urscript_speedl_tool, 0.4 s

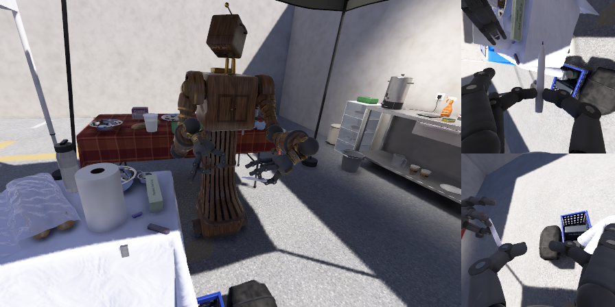R -39 399 751, 51 59 -63, -86 34 -37, 32, tips 0 -26 129, 23 102 129, 0 24 131, -23 102 130. L 142 422 736, -78 62 -12, 56 76 33, 7, tips 0 15 129, 23 -77 145, 0 -9 130, -23 -77 145. Camera 581, 2 39 92, 100 -6 0

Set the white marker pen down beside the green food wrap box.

speedl(in_tool([-0.041, -0.199, 0.111, 0.74, -0.02, -0.54]), a=5) # right
rq_move(190) # right
set_thumb([0.000, 0.000, 0.000]) # right
set_index([0.000, 0.000, 0.000]) # right
set_middle([0.000, 0.000, 0.000]) # right
set_ring([0.000, 0.000, 0.000]) # right
speedl(in_tool([0.000, 0.000, 0.000, 0.00, 0.00, 0.00]), a=5) # left
rq_move(255) # left
set_thumb([0.000, 0.000, 0.000]) # left
set_index([0.000, 0.000, 0.000]) # left
set_middle([0.000, 0.000, 0.000]) # left
set_ring([0.000, 0.000, 0.000]) # left
